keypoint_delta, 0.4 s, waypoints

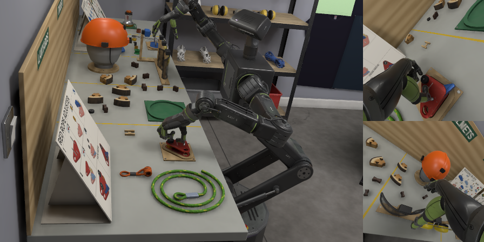R -13 578 2159, 0 100 -1, -100 0 1, 96, tips 15 -12 123, 21 106 124, 4 106 125, -13 107 122, -28 104 102. L 56 773 1390, 0 100 1, 98 0 -21, 18, tips 16 -24 107, 17 -71 108, 7 -43 74, -10 -40 66, -21 -39 59. Base. Camera 1659, 5 44 90, 99 -12 0

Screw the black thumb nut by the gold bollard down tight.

R499500500500501500500501500t500500500 L500502502499499532504500467t501499501i500499500m500500500r500500500l499500499 B500500500
